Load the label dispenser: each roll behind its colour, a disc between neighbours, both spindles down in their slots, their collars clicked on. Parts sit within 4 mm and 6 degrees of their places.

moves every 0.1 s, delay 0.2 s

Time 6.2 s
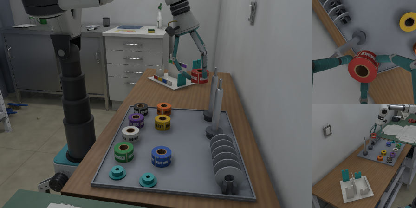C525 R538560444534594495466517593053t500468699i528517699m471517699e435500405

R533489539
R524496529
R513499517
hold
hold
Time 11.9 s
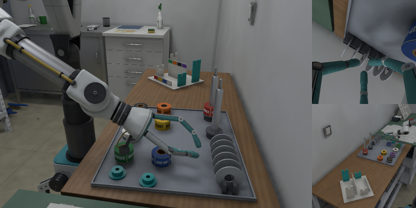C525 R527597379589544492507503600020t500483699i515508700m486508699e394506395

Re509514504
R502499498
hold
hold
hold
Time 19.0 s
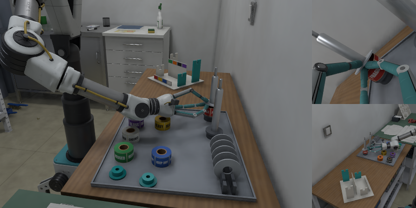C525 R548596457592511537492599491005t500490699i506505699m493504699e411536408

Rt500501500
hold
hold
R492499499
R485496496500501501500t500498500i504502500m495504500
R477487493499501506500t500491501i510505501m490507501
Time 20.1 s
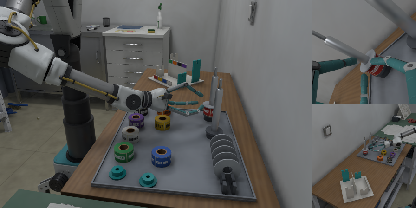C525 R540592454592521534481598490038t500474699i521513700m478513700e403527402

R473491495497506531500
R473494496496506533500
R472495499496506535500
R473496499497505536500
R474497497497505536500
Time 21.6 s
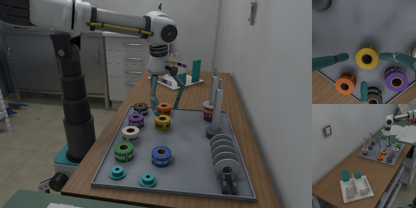C525 R507595444508599511400508498070t500458699i536521700m464521700e422505400

hold
hold
R500509501
R500519501
R499527501
R500528501t500503500i497498500m502498500
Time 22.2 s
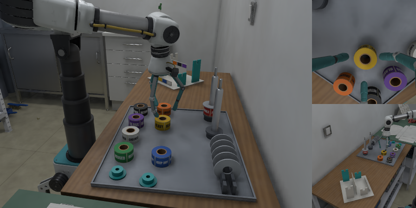C525 R507596444506599511400506498070t500458699i536521700m464521700e423506400

R499524500t500505500i495497500m504497500
R499520500m504497500
R499512501t500505500i495497500m505498500
Rt500505500i495497500m505498500
Rt500505500i495497500m505498500
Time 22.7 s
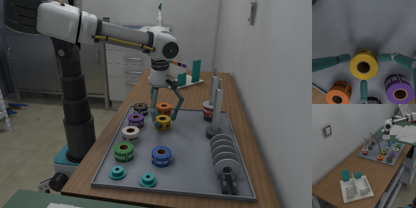C525 R507606443506599511400506498061t500463699i532519700m467518700e424509402

Rt500505500i495497499m505497500
Rt500503500m504497499
Rt500507498i489494497m510494497
Rt500512497i483490495m516490495
Rt500513497m516491496
R499490501m516491496
R499475501
R503457502500504500500
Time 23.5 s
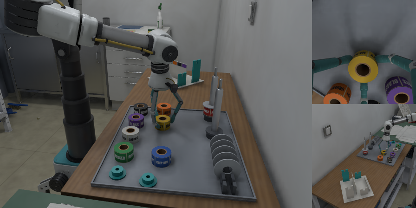C525 R507608444506599511400506498051t500468699i527516699m472516699e424510402

R508443505500510500500
R516438508500518500500
R522442510500526500500e516483503
R527447512500531500500
R530451513500534500500
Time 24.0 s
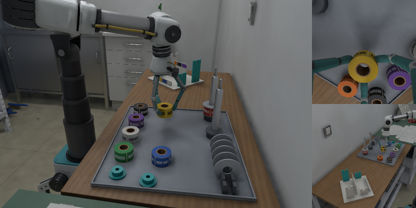C525 R509593444507599510400506507051t500468699i527516699m472517699e424505401

R531453514500535500500
R531453514500536500500
R531454514500536500500
R531453514500536500500
R534454515499536500500
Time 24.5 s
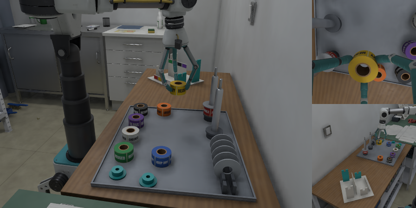C525 R521573449511599506414506550051t500468699i527516699m472517699e434500404

R539455516499536500500
R547460519499532500500
R554468522500527499500
R555479522500519499500
R549490519
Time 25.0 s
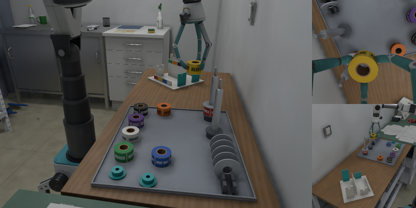C525 R536556454512599500448506585051t500468699i527516699m472517699e449494413

R535496514499505500500
hold
R507498504
hold
R499499501500500499500
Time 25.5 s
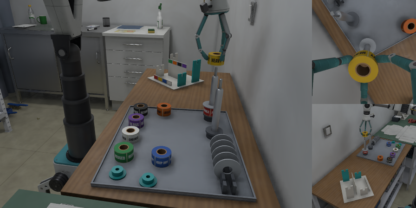C525 R554551461511599498464506593051t500468699i527516699m472517699e464491428

hold
R499501501500500499500
R499510501
R499521501
R499528501
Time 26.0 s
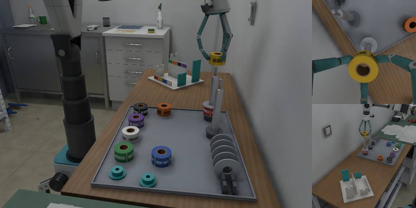C525 R555551461512599498464506593051t500468699i527516699m472517699e465491428

R499529501
R499525501
R499520501
R498523501
R499528501
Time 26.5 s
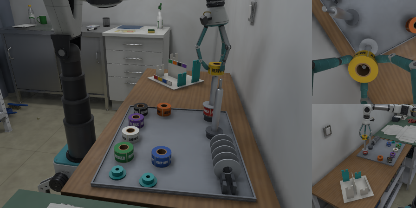C525 R555561461512599498464506593051t500468699i527516699m472517699e464496427

R499539501
R499548501
R499552501
R499551501
R499541502500500499500
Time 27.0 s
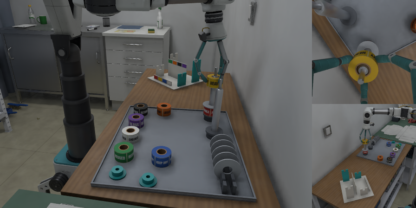C525 R555574461512599498464506593051t500468699i527516699m472517699e464502428

R499530502t500509498i488493497m512492497
R499517501t500503499i496498499m504497499
Rt500499500i501500500m499500500
R499502501t500499500i501501500m499501500
Rt500498500i501501500m499501500
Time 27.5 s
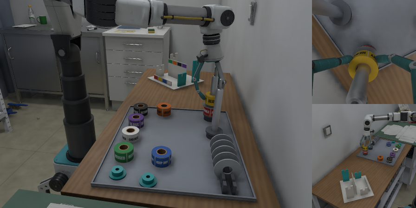C525 R555591461513599498464506593052t500468699i527516699m472517699e463509429

Rt500498500i502501500m498501500
Rt500495500i506503500m495503500
Rt500494500i507503500m494503500
Ri505503500m496502500
Rt500497500
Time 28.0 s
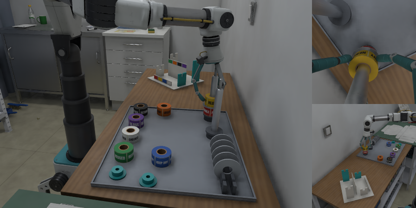C525 R555592461513599498464507593059t500464699i531518700m468519699e463509429

hold
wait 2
R496482501e501491497
R493466502e498482492
R483449504e490476483
R472441505t500502500i498498500m502498500
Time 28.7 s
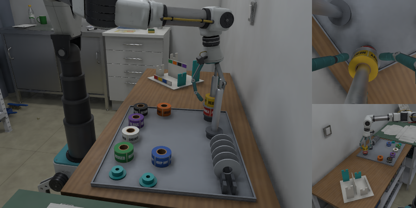C525 R555591461513599498464506593069t500459699i536521700m465521699e463509429

R463439500500501500500t500508500i493496500m507496500
R460444492501502498500t500511500i490494500m510494500
R466464472502505495500t500511500i489494500m510494500
R475487452502508492500t500511500i489494500m510494500
R484505437503510491500t500511500i489494500m510494500
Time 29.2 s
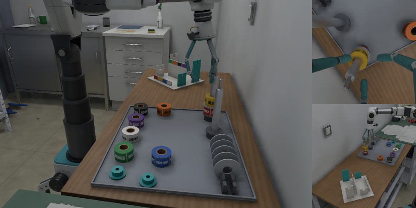C525 R545569460514599498465507593055t500466699i530517700m471517699e456499419

R489515431503510490500t500506500i499500500m505497500
R491519430503510489500t500504499i494496498m506497498
R492519430503510488500t500501500i498498500m502499500
R492520430502511488500i498499500m502499500
R492520430502511488500t500505499i495497498m506496498
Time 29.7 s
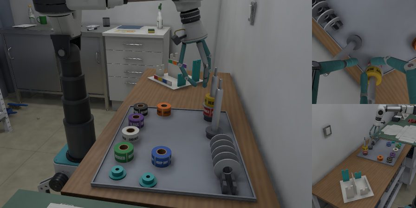C525 R539570437526596499477507597028t500480699i519511699m483510699e437500406

R492520430502511488500t500501500i499499500m501500500
R492520429503511488500i498499500m501499500
R492520429503511488500t500504499i494497499m505497499e466502491
R492521429503511488500t500499501i501501501m499500501
R493522430502511488500t500504499i496497499m504498499
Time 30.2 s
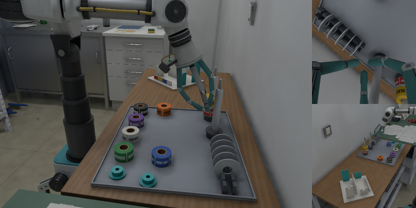C525 R538578408541591498493505600020t500482699i514508699m487508698e419503399

R495523433502510488500t500498502i504502502m496503502
R500524446501508490500t500500501m497502501
R504523462501506493500
R505517480
hold
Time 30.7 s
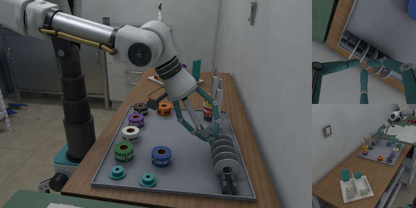C525 R537587380554584495508500600018t500483700i513507699m487508699e411505397

R501502498499501499500
hold
hold
hold
hold
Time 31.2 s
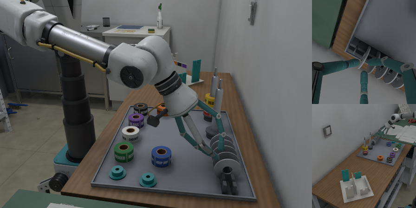C525 R539592375557582494511500599020t500483700i514508700m486508699e412508398

hold
R499497504
hold
hold
hold
hold
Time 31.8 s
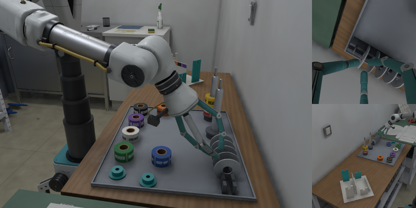C525 R539592375557582494511500599020t500483700i514508700m486508699e412508398

R505507501
R511515501t500504500i497498500m502499500
R514520501t500506500i495497500m504497500
R513518500t500506500i495497500
R508511500t500506500i495497500m504497500
Rt500506500i495497500m504498500
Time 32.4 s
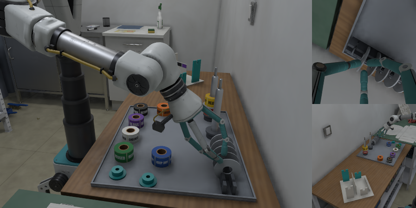C525 R542597375557582494511500599012t500488700i511506700m488507699e416511399

Rt500502500i495497500m504498500
Rt500500499i500500499m505497500
Rm505497500
Ri501500499m505497499
Rt500506498i492495497m505496497
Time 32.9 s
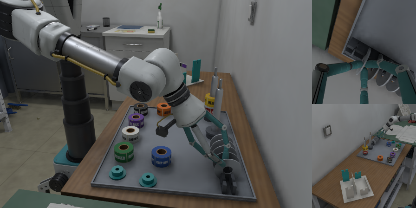C525 R544599375557582494511500599004t500491700i507505700m493504700e419513401

Rt500514495i483489493m514491493
Rt500521492i475485488m522486488
Rt500521491i475485487m524485487
hold
R499498501
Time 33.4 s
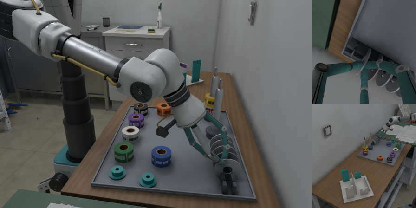C525 R544599375557582494511500599000t500493699i504503699m496503699e419513401

hold
hold
hold
R498482502
R498466503501500499500
R497448508504501498500
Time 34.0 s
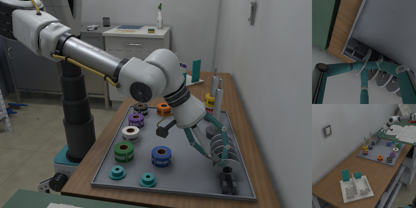C525 R544599374557582494511500599000t500493698i504504699m496503699e419513401

R496439516509501498500
R495437526515502497500
R494438534520502495500
R492441539524502494500
R491442541525502494500
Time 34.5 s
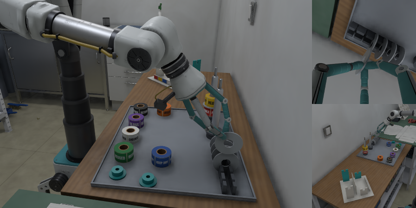C525 R543579380559581501513489599000t500493698i504504699m496503699e414506398

R491443542526502494500
R492444543527502494500
R493448545529502493500
R495454547531502493500
R498466547533503492500
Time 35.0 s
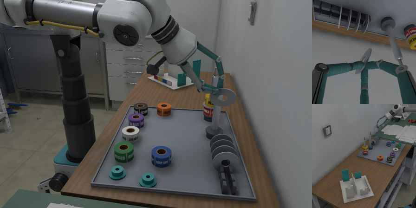C525 R540556398566571526514455588000t500493698i504504699m496503699e405502395

R501478547534503492500
R504492545534503492500
R506503543535504491500
R509515542535504491500t500519492e499532506
R511524541535504491500
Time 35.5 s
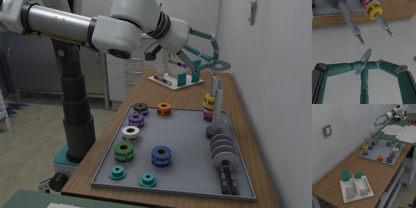C525 R541544418573547550511420559000t500493698i504504699m496503699e399503395

R513531544534504492500
R513534550533504492500
R512531557527504494500
R510525561521504495500
R507516557513503497500
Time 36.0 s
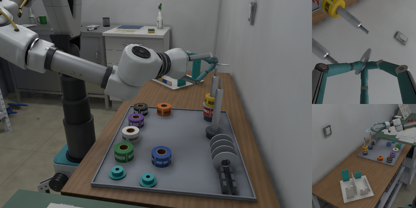C525 R546552437579512561503401515000t500493698i504504699m496503699e400520399

R504510548
R502504531
hold
hold
hold
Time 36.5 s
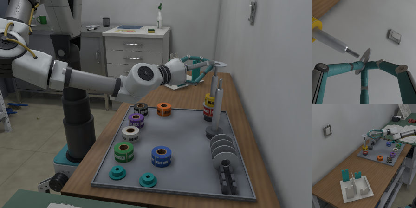C525 R549557455581500559500400500000t500493698i504504699m496503699e401537407

hold
R499510502500500497500
R499522503500500494500
R499531503
R500530502
R500524501
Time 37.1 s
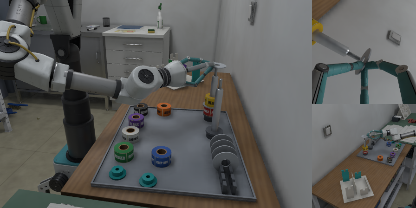C525 R549560456581498559498400500000t500493698i504504699m496503699e401541409

R499520501
R499518502498500502500
R499521501496500504500
R499527501494500508500
R500533501493500510500
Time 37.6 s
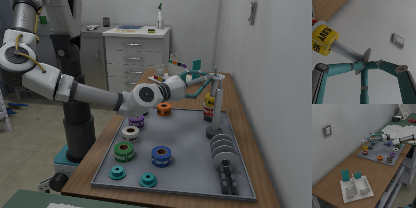C525 R549571456581496559495400500000t500493698i504504699m496503699e403547414

R500531501493500509500
R499526502495500507500t500515495i482488491m518489491
R499516502t500505498i494496497m506496497
Rt500499500i501500500m499500500
Rt500499500i501501500m499501500
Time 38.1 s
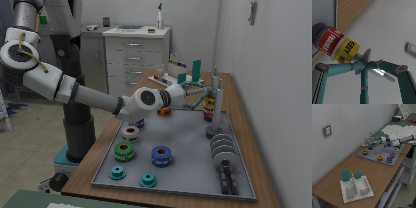C525 R549583456580509559506400508000t500493698i504504699m496504699e405545413

R499499501t500498500i501501500m499501500
Rt500498500i502500500m498500500
Rt500497500i502500500m498500500
Rt500497500
Rt500496500
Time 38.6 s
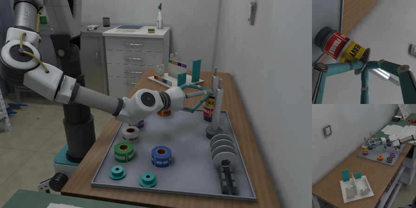C525 R549586456580511559507401509004t500491698i506506699m494506700e405545413

hold
Rt500496501
hold
hold
R494499497t500496502
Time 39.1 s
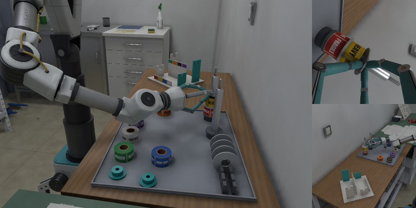C525 R549586456580511559507401509006t500490697i507506699m492506700e405545413

R487498493t500493502i504502500m497502500
R479494487499501502500t500485502i509505500m490505500
R473487483499503505500t500480501i514507500m486507500
R464480474499507511500t500483500i516508500m484508500
R458477468499511517500t500486500i517508501m484509500
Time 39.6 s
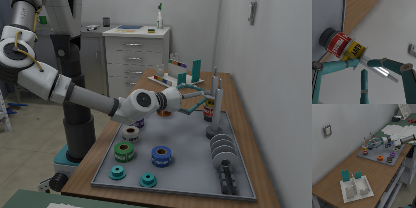C525 R545585453580513558509401510023t500478700i513509699m486509700e402544412

R458481464498515523500t500489500i515508501m485508500
R463487465498516525500t500494500i510505500
R474494472498514523500m495503500
R483497479498511518500
R488500484499509514500
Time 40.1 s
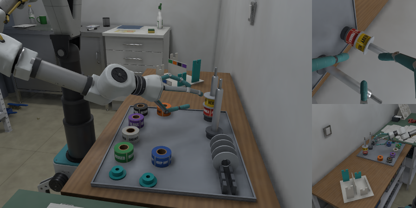C525 R530580439583535544536407508069t500458700i535520700m465520700e387523400

R491500487499508511500
R491500487499507511500
R493499489499506509500
R494498490499505508500
R494499492499505507500
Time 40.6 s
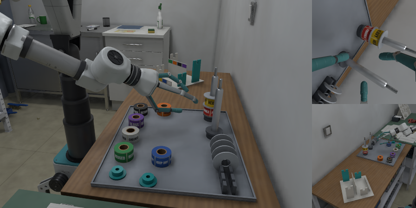C525 R526582432579551533553416504070t500459700i536520699m464521700e386507395

R493499492499504506500
R494500493499504506500
R495500492499504505500
R495500494499504505500
R494501496499503506500e500492499
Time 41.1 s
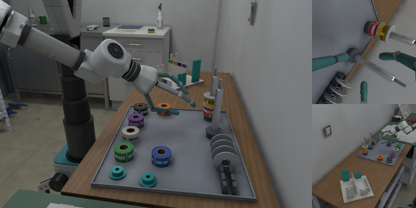C525 R524582427576559527561420501070t500459700i536520699m464521700e388499394

R494501496500503506500
R495500496500503506500
R495501496499503506500
R494501493499505508500
R490502484498510514500
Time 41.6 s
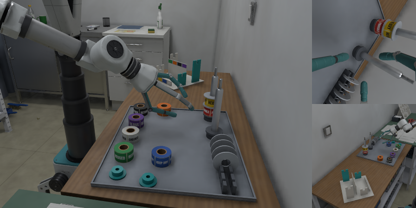C525 R522583423573564524567425498070t500459700i536520699m464521700e388496394

R485503474498514521500
R482504468498517527500
R480504466498518529500
R480505465497519530500e525498499
R481506463497519530500e533497500
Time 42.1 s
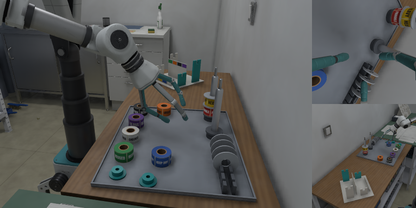C525 R517586413558581512581443488070t500459700i536520699m464521700e389494394

R482507462497519530500e540498502
R484510464497518529500e543498503
R486515472498515523500e539501504
R490517480498511517500e532503504
R494512489e519503503
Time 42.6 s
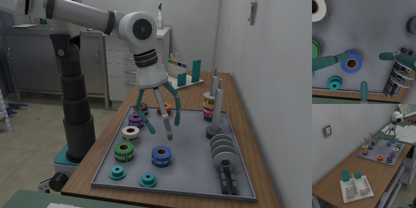C525 R508591397523597498592478467070t500459700i536520699m464521700e401494394

Re511504502
hold
hold
hold
R499509501
